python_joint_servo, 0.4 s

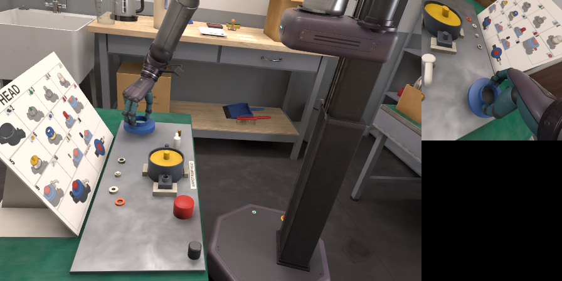R joints -28 93 -39 79 -62 -63 40, 551 112 52, 0 0 -100, 38 92 0, 52, tips 15 13 124, 24 80 125, 6 80 125, -10 40 62, -21 40 56. Torso joints 881. Camera 199 975 512, 11 -87 -49, -97 -19 12
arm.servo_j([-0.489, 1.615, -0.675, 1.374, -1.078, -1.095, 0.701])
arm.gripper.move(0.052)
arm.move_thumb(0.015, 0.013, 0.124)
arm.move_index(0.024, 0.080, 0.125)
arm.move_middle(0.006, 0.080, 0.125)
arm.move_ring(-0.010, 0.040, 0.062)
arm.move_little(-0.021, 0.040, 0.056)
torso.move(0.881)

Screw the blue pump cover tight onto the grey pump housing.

arm.servo_j([-0.624, 1.545, -0.721, 1.416, -1.289, -1.246, 0.552])
arm.gripper.move(0.037)
arm.move_thumb(0.016, 0.028, 0.122)
arm.move_index(0.023, 0.072, 0.124)
arm.move_middle(0.006, 0.072, 0.124)
arm.move_ring(-0.010, 0.041, 0.057)
arm.move_little(-0.021, 0.040, 0.054)
